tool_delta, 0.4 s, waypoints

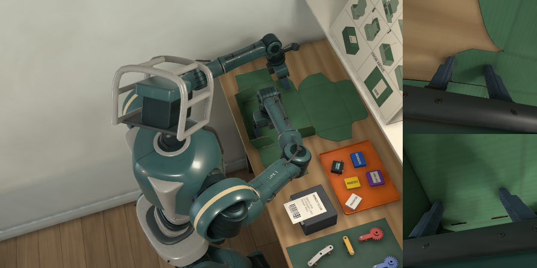R 12 1577 1124, 0 100 -1, 98 0 22, 94. L 84 1574 1362, 20 98 -4, 19 -8 -98, 52. Base. Camera 1591, -13 80 58, 99 16 0

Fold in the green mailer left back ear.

R500500518499500500501 L506515472498499500498 B500500500
